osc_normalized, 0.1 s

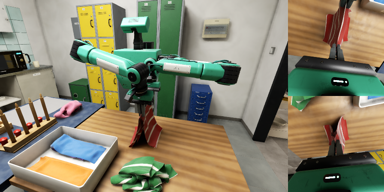R 532 171 191, -19 1 -98, -1 -100 -1, 4. L 409 175 192, 16 0 -99, 0 -100 0, 3. Base. Camera 1081 338 516, -89 -25 -38, -27 96 0

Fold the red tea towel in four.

[0.012, 0.001, 0.069, 0.000, 0.000, 0.000, 1.00, 0.014, 0.000, 0.067, 0.000, 0.000, 0.000, 1.00, 0.000, 0.000, 0.000]
